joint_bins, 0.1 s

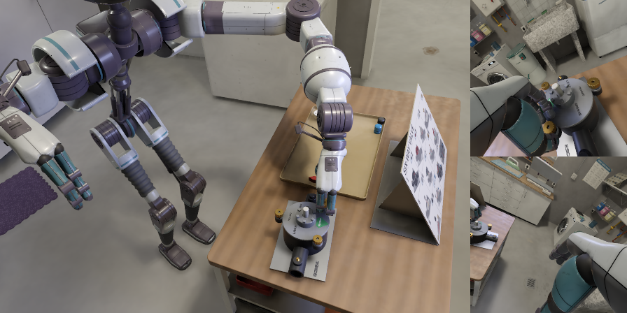R joints 103 94 -42 126 -88 88 -146, 496 -456 1293, 0 0 -100, 100 0 0, 119, tips 21 -14 152, 30 130 154, 6 130 155. L joints 111 37 -99 88 93 -42 -9, 811 54 921, -1 0 -100, -55 84 0, 30, tips 22 -32 153, 34 -83 154, 8 -82 154. Torso joints 463. Base. Camera 1124 -569 1795, -52 49 -69, 76 64 -12

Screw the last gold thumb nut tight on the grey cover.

128 128 128 128 128 128 128 255 128 128 128 128 128 128 128 128 128 132 128 122 134 106 127 169 64 128 128 128 128 128 128 128 128 128 128 128 128 128
